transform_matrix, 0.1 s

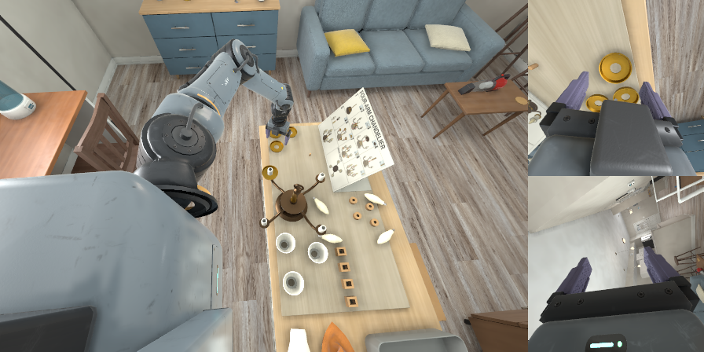R 579 -395 1482, 98 -5 18, 18 24 -95, 94. L 290 689 890, 0 0 -100, -86 51 0, 94. Base. Head 85 63. Camera 165 62 1724, 4 44 -89, 100 -9 0
right matrix: -0.009 0.184 0.983 0.579 -0.969 0.241 -0.054 -0.395 -0.247 -0.953 0.176 1.482; gripper: 0.094
left matrix: -0.510 -0.860 -0.002 0.290 -0.860 0.510 -0.002 0.689 0.003 0.001 -1.000 0.890; gripper: 0.094
base: 0.000 0.000 0.000
head: 1.483 1.108

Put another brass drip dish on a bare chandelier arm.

right matrix: -0.009 0.184 0.983 0.579 -0.969 0.241 -0.054 -0.395 -0.247 -0.953 0.177 1.482
left matrix: -0.512 -0.859 -0.002 0.290 -0.859 0.512 -0.001 0.688 0.001 0.001 -1.000 0.877
head: 1.481 1.108
